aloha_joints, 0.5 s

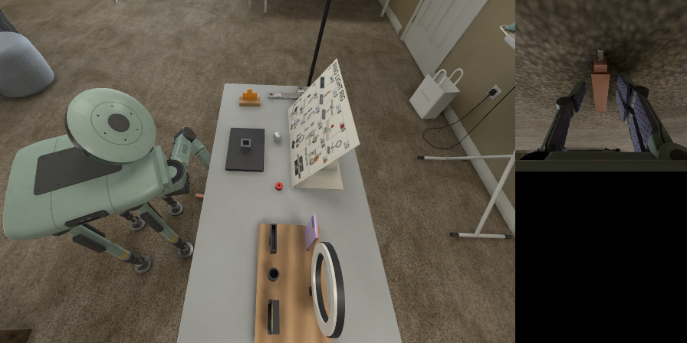R joints -77 83 140 130 115 84 -30, 357 139 39, -43 26 -86, -53 -85 0, 47. Torso joints 107. Base. Camera 364 -641 1475, 22 50 -84, 92 -38 2
[-1.341, 1.456, 2.451, 2.265, 2.006, 1.471, -0.529, 0.39, 0.107, 0.000, 0.000, 0.000]

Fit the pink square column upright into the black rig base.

[-1.327, 1.450, 2.473, 2.246, 2.024, 1.445, -0.538, 0.06, 0.107, 0.000, 0.000, 0.000]
